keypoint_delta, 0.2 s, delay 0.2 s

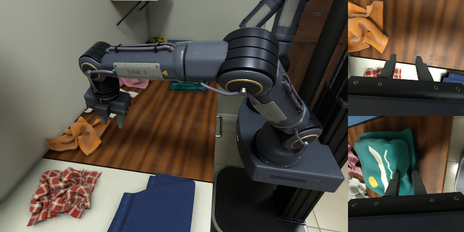R 160 490 986, -54 83 11, 82 55 -17, 25. L -197 398 501, -12 96 24, 97 17 -18, 40. Base. Camera 1349, -2 61 80, 100 3 0

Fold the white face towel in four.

R502476500539530492548514490 L500500500 B500500500
